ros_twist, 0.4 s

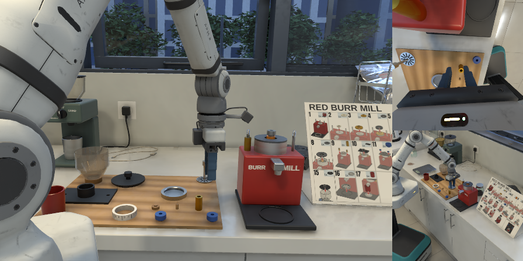R 459 303 903, 1 0 -100, -27 -96 0, 29. Base. Camera 154 -308 1158, 39 90 -21, 92 -39 2

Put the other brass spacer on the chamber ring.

twist: {linear: {x: -0.067, y: -0.002, z: -0.032}, angular: {x: 0.00, y: 0.00, z: 0.00}}
gripper: {position: 0.029}
cmd_vel: {linear: {x: 0.000, y: 0.000}, angular: {z: 0.000}}
